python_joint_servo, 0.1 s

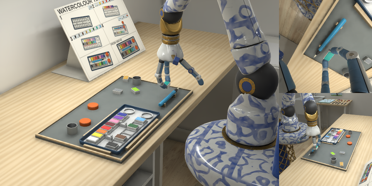R joints 14 21 -20 116 10 44 -46, 401 -208 63, 0 0 -100, 99 11 0, 92, tips 0 -112 126, 22 12 147, -21 12 146. Torso joints 528. Base. Camera -178 1164 716, 41 -81 -42, -89 -45 0
arm.servo_j([0.251, 0.365, -0.343, 2.030, 0.167, 0.771, -0.798])
arm.gripper.move(0.092)
arm.move_thumb(0.000, -0.112, 0.126)
arm.move_index(0.022, 0.012, 0.147)
arm.move_middle(-0.021, 0.012, 0.146)
torso.move(0.528)
base.move(0.000, 0.000, 0.000)

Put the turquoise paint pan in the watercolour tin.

arm.servo_j([0.209, 0.308, -0.277, 2.088, 0.119, 0.766, -0.918])
arm.gripper.move(0.077)
arm.move_index(0.014, 0.011, 0.145)
arm.move_middle(-0.014, 0.011, 0.144)
